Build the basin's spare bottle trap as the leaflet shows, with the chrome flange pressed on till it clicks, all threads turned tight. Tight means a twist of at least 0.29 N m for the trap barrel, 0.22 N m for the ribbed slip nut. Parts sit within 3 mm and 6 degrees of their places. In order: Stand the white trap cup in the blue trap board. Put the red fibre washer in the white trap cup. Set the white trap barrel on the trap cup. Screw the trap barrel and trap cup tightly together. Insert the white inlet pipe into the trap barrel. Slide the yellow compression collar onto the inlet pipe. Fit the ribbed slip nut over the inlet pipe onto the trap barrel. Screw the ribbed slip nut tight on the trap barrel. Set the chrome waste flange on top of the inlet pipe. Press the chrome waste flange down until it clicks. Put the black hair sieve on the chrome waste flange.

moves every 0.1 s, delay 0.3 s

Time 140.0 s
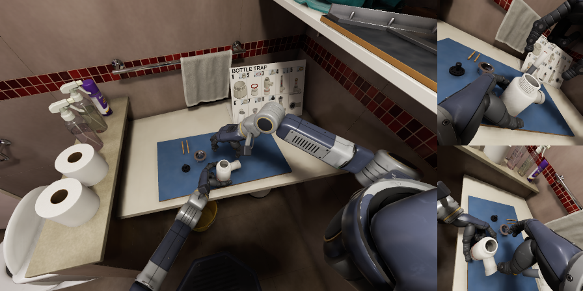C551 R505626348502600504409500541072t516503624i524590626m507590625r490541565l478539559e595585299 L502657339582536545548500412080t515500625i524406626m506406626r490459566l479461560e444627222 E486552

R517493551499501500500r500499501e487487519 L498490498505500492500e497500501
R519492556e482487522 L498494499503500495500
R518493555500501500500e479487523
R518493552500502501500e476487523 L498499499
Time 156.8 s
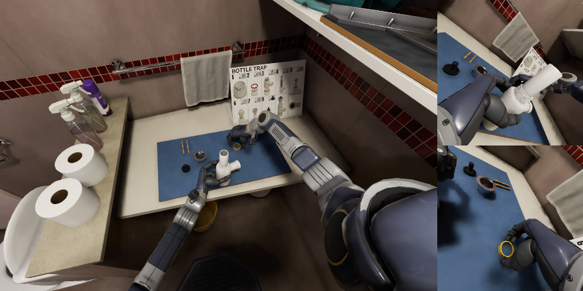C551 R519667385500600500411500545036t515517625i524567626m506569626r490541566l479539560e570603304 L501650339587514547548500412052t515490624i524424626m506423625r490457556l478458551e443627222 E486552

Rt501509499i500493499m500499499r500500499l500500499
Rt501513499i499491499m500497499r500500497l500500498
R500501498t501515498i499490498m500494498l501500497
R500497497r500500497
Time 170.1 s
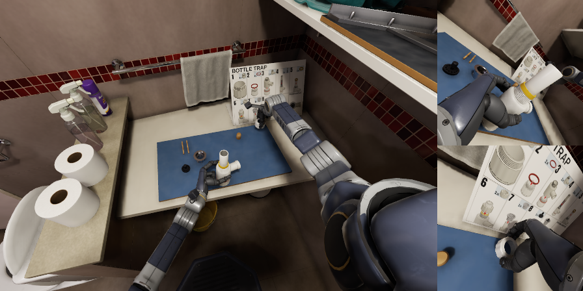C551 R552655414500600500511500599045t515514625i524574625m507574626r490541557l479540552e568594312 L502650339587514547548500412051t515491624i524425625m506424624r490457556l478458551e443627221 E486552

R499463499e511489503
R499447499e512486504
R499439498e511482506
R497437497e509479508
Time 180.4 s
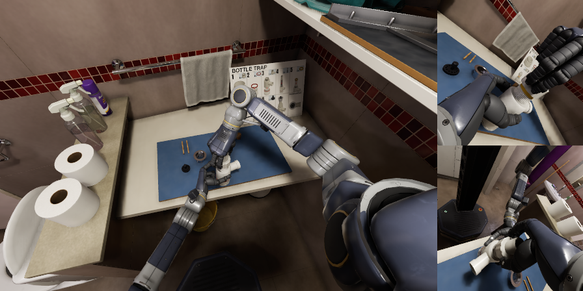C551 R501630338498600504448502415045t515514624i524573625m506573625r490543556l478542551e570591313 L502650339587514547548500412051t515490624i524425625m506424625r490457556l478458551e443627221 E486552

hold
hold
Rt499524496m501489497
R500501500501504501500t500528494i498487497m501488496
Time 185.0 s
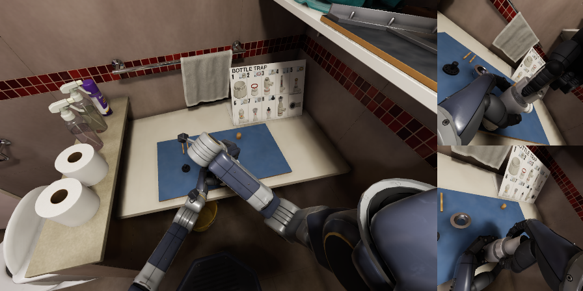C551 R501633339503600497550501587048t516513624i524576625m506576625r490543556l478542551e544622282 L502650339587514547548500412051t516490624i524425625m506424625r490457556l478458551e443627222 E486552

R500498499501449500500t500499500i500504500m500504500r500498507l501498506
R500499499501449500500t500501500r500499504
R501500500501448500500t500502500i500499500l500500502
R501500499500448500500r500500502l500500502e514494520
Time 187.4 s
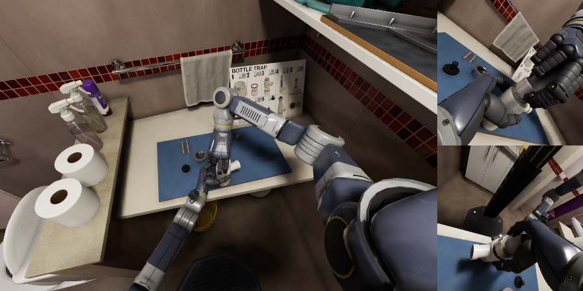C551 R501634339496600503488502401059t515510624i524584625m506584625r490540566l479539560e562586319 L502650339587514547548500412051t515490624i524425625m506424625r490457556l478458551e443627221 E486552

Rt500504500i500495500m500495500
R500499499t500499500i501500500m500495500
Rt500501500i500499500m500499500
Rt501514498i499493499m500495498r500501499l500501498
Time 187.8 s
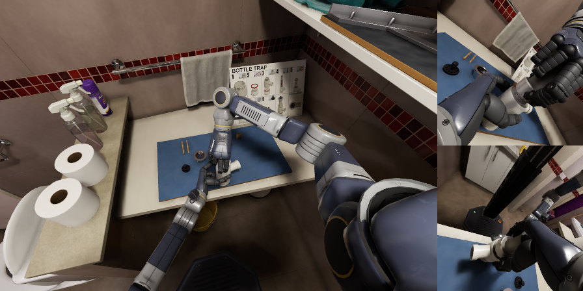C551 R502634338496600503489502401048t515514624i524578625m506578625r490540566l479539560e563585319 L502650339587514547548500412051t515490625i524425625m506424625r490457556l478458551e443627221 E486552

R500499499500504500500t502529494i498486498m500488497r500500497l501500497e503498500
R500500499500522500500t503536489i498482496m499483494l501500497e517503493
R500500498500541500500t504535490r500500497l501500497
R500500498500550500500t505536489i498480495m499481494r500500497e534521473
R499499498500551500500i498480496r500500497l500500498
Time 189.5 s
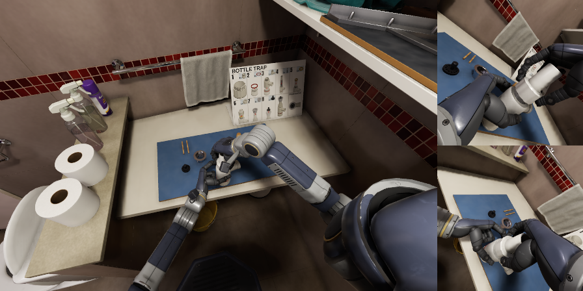C551 R502634339503600501435501576044t514517624i524576626m506576625r490541557l478541552e577614281 L501650339587514547548500412051t516490625i524425625m506424625r490457556l478458551e442627222 E486552

R500500498500534498500
R500500499500517498500
R500500498499509499500
R500500498499508499500
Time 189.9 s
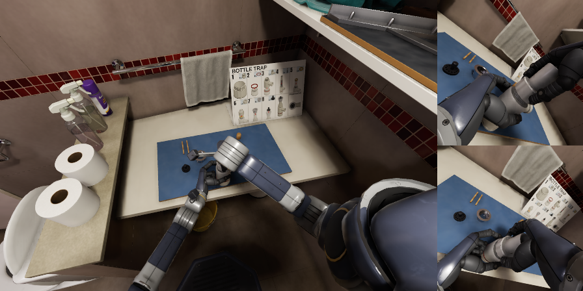C551 R502634339502600498507502600043t514517624i524576626m506576625r490542556l478542551e562619285 L502650339587514547548500412051t516490625i524425625m506424625r490457556l478458551e443627222 E486552

R500500498499508499500
R500500499500508500500
R500500499500509500500
R500500498499509500500
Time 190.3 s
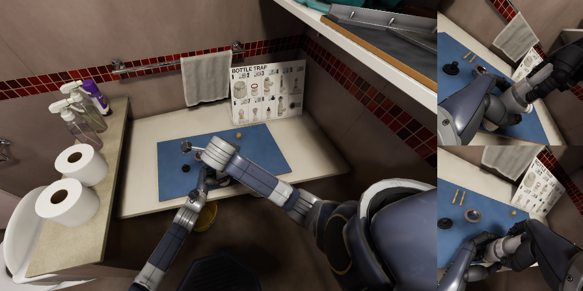C551 R502634339503600497527502596043t514517624i524576626m506576625r490542556l478542551e558618288 L502650339587514547548500412051t516490625i524425625m506424625r490457556l478458551e443627222 E486552

R500500498499508500500
R499499499500508500500e491500502
R495496501501508501500e478508489
R497498500500508501500t506536489r500501499e467515473
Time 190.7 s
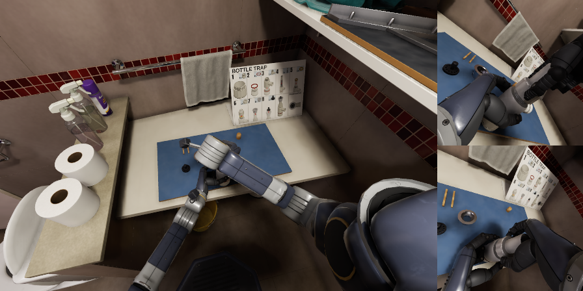C551 R502634339502600497539502592043t514517624i524576626m506576625r490542556l478542551e555618290 L502650339587514547548500412051t516490625i524425625m506424625r490457556l478458551e443627222 E486552

R502501497499506499500e475512475 Lt500462491
R503501496
hold
hold
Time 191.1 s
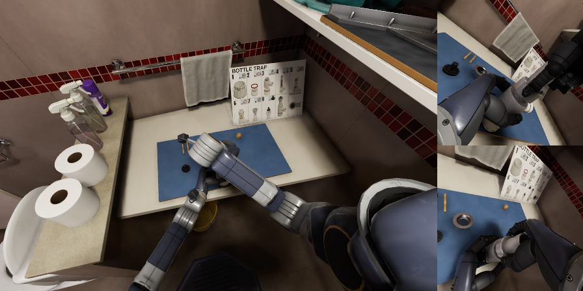C551 R501634339501600497550502586043t514517624i524576626m505576625r490542556l478542551e546621284 L501650339587514547548500412051t517490625i524425625m506424625r490457556l478458551e443627222 E486552

hold
hold
Rt503533491i498482496m500484495
R500499499t501515498i499492499m500493499
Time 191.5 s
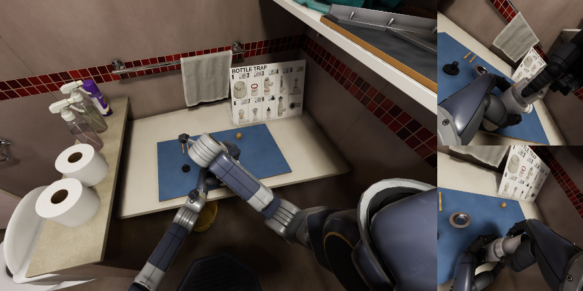C551 R502634339502600496552502585043t516517624i524576626m505575625r490543556l478542551e544622282 L502650339587514547548500412051t516490624i524425625m506424625r490457556l478458551e443627222 E486552

Rt500499500i500501500m500501500
R500499499500496500500t500498500i500502500m500502500
R499500499500478500500t500498500i500503500m500503500
R499500498500459500500t500497500i500503500m500503500
R500500498500450501500t500492500i500507500m500508500r500499502l500499501
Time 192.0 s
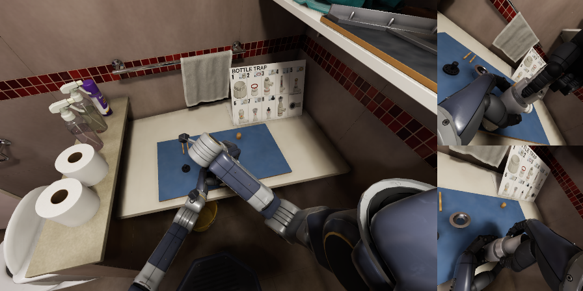C551 R502634339502600496552502586047t515515625i524577626m505577625r490543556l478542551e544622282 L502650339587514547548500412051t516490624i524425625m506424625r490457556l478458551e443627222 E486552

R500499498500448501500t500495500i500505500m501507500r500498506l500500503
R500499499501449501500m501504500r500499505l500499504
R500499500501449500500t500501500i499500500m501499500r500499503l501498506
R500499499501448500500r500500502
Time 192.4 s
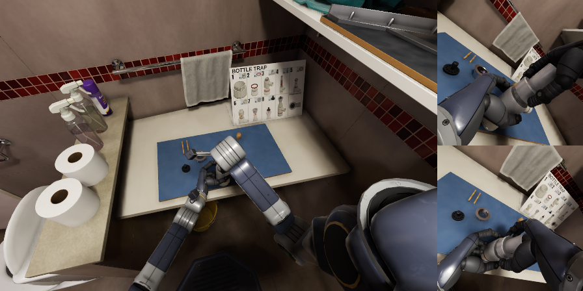C551 R501635338504600497492503600058t516510625i524583626m505583625r490542557l478541552e549626271 L502650339587514547548500412051t515490624i524425625m506424625r490457556l478458551e443627222 E486552

R500500499500448501500m500499500r500500502l501500502
R501500499500448501500r500500502l500500502
R501499498501448500500r500500502e519487538
R500499498500448500500r500500502
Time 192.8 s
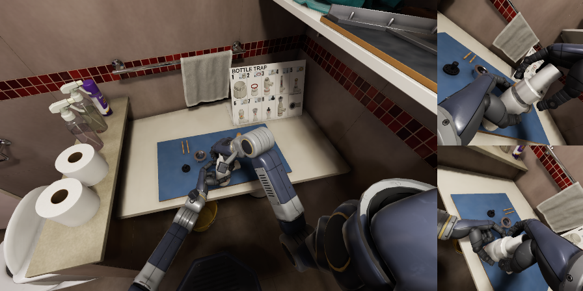C551 R501635339504600502423502564059t516509625i524584626m506584625r490541562l478539558e552626267 L502650339587514547548500412051t515490624i524425625m506424625r490457556l478458551e443627222 E486552

R501500498500449500500r500500502l501500501
R500500498500448500500
R499499499500448500500e506469546
R499498499500449500500r500499501e511459549
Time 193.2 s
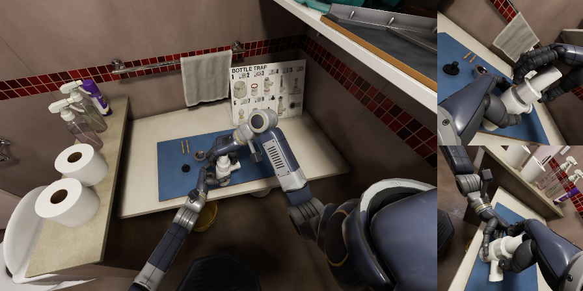C551 R502634339502600504401502490059t516510625i523584626m506584625r490541564l478539559e559620283 L501650339587514547548500412051t515490624i524425625m506424625r490457556l478458551e443627222 E486552

R500499499500449500500e511450550
R501500499500449501500e502445547
R501499499499453501500e493447539
R500499499499471500500e492466523
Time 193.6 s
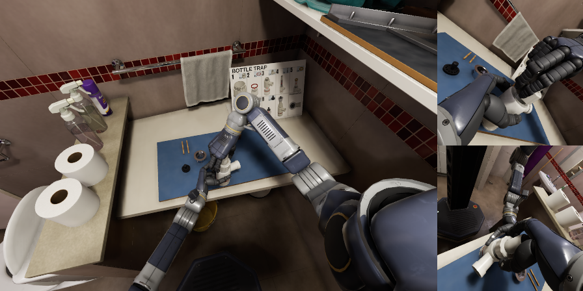C551 R501634338498600505438503422059t516510625i523584626m506584625r490540566l479539560e563607303 L502650339587514547548500412051t515490624i524425625m506424625r490457556l478458551e443627221 E486552

hold
hold
hold
hold
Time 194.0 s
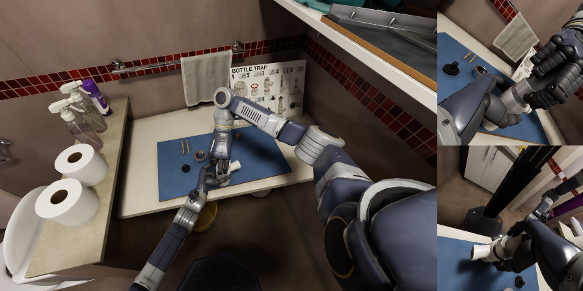C551 R502634338496600502489502401059t516510625i523584626m506584625r490540566l479539560e563586319 L502650339587514547548500412051t515490624i524425625m506424625r490457556l478458551e443627221 E486552

hold
Rt499503500i500497500m500496500
Rt499504500i500496500m500495500
Ri500496500m500495500
Rt500504500i500495500m500495500
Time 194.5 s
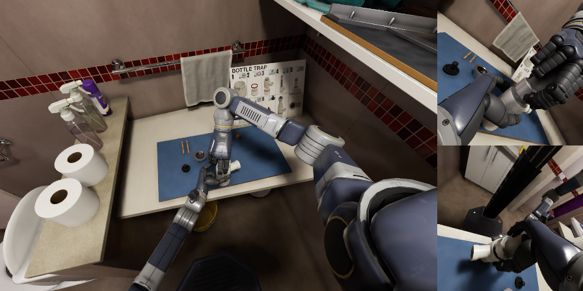C551 R502634338496600502488502401059t516510625i523584626m506584625r490540566l479539560e563586319 L502650339587514547548500412051t515490624i524425625m506424625r490457556l478458551e443627221 E486552

Rt500504500i500495500m500495500
Rt500504500i500495500m500495500
Rt500501500i500499500m500499500
Rt501514498i500493499m500493498r500500498l500500499
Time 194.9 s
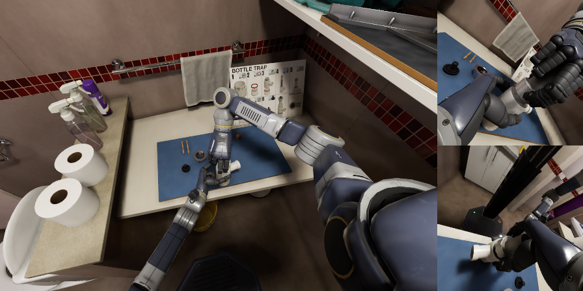C551 R502634338496600502488502401049t515514625i523578626m506578626r490540566l479539560e563586319 L502650339587514547548500412051t515490624i524425625m506424625r490457556l478458551e443627221 E486552

Rt502528494i499487497m500487496r500500497l500500497
Rt503536490i498482496m499483494r500500497
R500499499500503500500r500500497l501500497
R500499499501521500500t503536489i498480496m500481494r500500497e518499495
R499499498501541500500t504536489m500481494r500500497l501501498
R500499498500550500500r500500497l500500498e536518474
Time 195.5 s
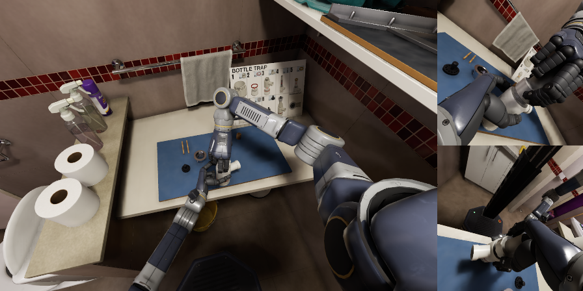C551 R502634338496600502487502401044t515517624i524576625m506575625r490540563l479539557e563586319 L502650339587514547548500412051t515490624i524425625m506424625r490457556l478458551e443627221 E486552

R500500499500552501500
R500500499500552500500r500501497l500500498
R499500498500552500500
R499500499500551500500
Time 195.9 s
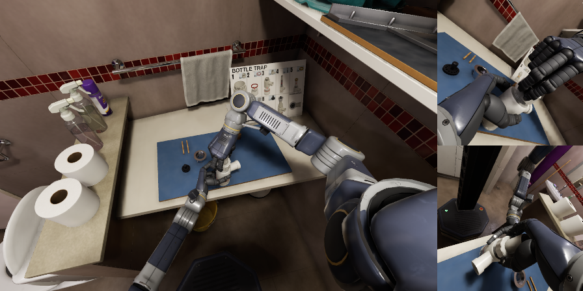C551 R502634338498600504432502426043t514517625i524575626m506575625r490540560l479540554e574590312 L502650339587514547548500412051t515490624i524425625m506424625r490457556l478458551e443627221 E486552

R499500499500551500500i497481495r500501499l500501498
R499500499500552500500
R499500499500552500500
R499500499500551499500r499501499l500501499
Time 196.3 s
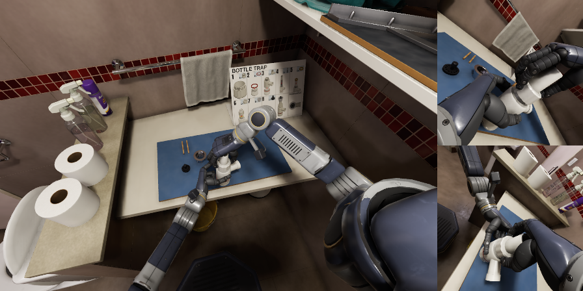C551 R502635339502600504400502497043t514517625i524575626m506575625r490541557l479540553e584601296 L502650339587514547548500412051t515490624i524425625m506424625r490457556l478458551e443627222 E486552

R499500499499551499500
R499500499499552499500
R499500499500552499500
R500500499500552499500
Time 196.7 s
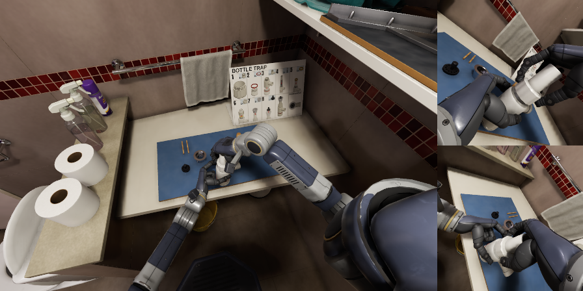C551 R502635339504600502427501569043t514516625i524575626m506575625r490542556l478541551e580612282 L502650339587514547548500412051t515490624i524425625m506424625r490457556l478458551e442627222 E486552

R500500499500549499500
R500500498500534499500
R500500498499518498500e489495515
R500499498499510498500
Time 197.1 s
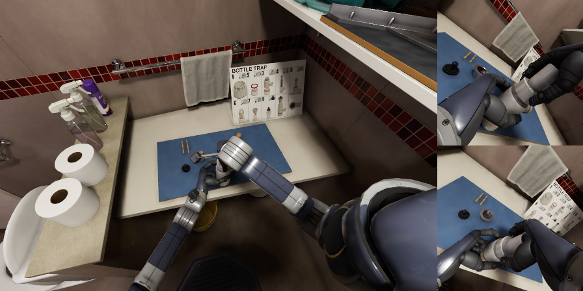C551 R502634339503600499498501600043t514517625i524575626m506575625r490542556l478542551e565620281 L502650339587514547548500412051t515490624i524425625m506424625r490457556l478458551e443627222 E486552

R500499499500508499500t506537488r500501500
R500499499500509500500
R500499498499509500500
R499499498499509500500
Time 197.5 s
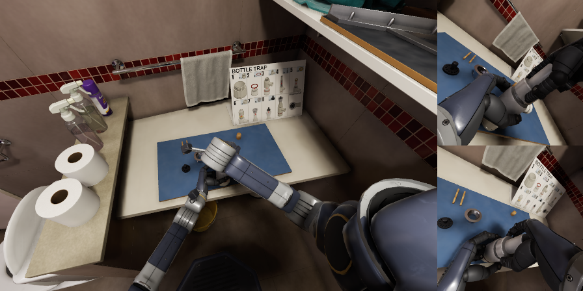C551 R502635339503600498526501597043t514517625i524575626m506575625r490542556l478542551e558619287 L502650339587514547548500412051t515490624i524425625m506424625r490457556l478458551e443627222 E486552

R499499499500509500500t503536489i498480495
R500500499500508500500
R497497500500508501500e486503499
R496497500500509501500e471512482
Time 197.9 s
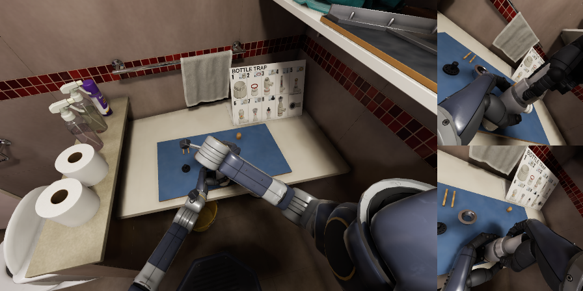C551 R502635339503600497539501592043t516517624i524576626m506575625r490543556l478542551e555618289 L502650339587514547548500412051t515490624i524425625m506424625r490457556l478458551e443627222 E486552

R501500498499507499500e472513475
hold
R501500498
hold
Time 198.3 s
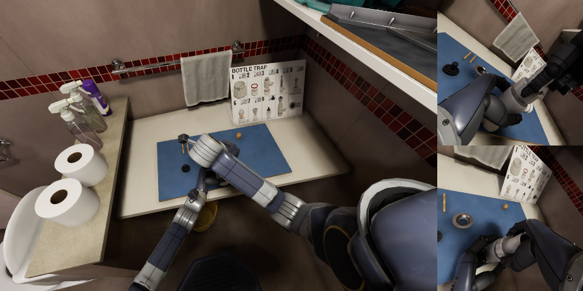C551 R501634339501600497551502586043t514517624i524575625m506575625r490543556l478542551e548621286 L501650339587514547548500412051t516490624i524425625m506424625r490457556l478458551e443627222 E486552

hold
hold
hold
R500499498t502519496i498490498m500490497
